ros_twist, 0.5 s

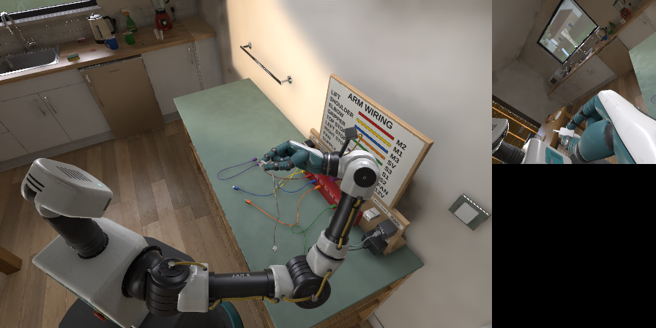R 342 -293 561, -75 66 -7, 66 75 -4, 1, tips 17 35 125, 18 57 126, 7 45 63, -10 43 56, -22 42 51. Base. Camera -78 -477 1039, 60 35 -72, 45 -89 -6

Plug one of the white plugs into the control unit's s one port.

twist: {linear: {x: -0.001, y: 0.001, z: 0.000}, angular: {x: 0.00, y: 0.00, z: 0.00}}
gripper: {position: 0.000}
thumb: {thumb_x: -0.001, thumb_y: -0.002, thumb_z: 0.001}
index: {index_x: 0.000, index_y: 0.000, index_z: 0.000}
middle: {middle_x: 0.000, middle_y: 0.000, middle_z: 0.000}
ring: {ring_x: 0.000, ring_y: 0.000, ring_z: 0.000}
little: {little_x: 0.000, little_y: 0.000, little_z: 0.000}
cmd_vel: {linear: {x: 0.000, y: 0.000}, angular: {z: 0.000}}
